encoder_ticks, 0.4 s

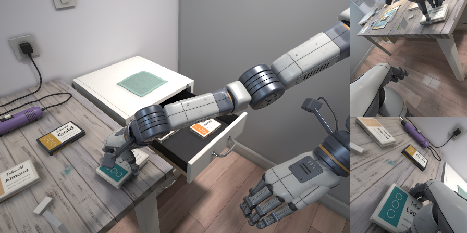R joints 52 6 -25 41 -12 -71 66, 626 -237 179, 2 -3 -100, 67 -75 4, 80, tips 14 -2 125, 21 92 126, 4 93 125, -13 93 122, -28 103 103. L joints 79 14 -109 127 35 -98 118, 324 -19 236, 0 0 -100, -100 0 0, 96, tips 15 12 123, 21 -106 124, 4 -106 125, -13 -107 122, -28 -104 102. Torso joints 541. Camera 569 146 640, -18 -75 -63, -97 24 0
2641,2117,1766,2512,1908,1242,2794,80,14,-2,125,21,92,126,4,93,125,-13,93,122,-28,103,103,2946,2205,806,3497,2450,939,3392,96,15,12,123,21,-106,124,4,-106,125,-13,-107,122,-28,-104,102,541

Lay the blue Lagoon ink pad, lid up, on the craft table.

2642,2117,1767,2505,1907,1249,2797,65,14,19,125,21,81,127,4,85,125,-12,90,122,-28,104,103,2946,2205,806,3497,2450,939,3392,96,15,12,123,21,-106,124,4,-106,125,-13,-107,122,-28,-104,102,541
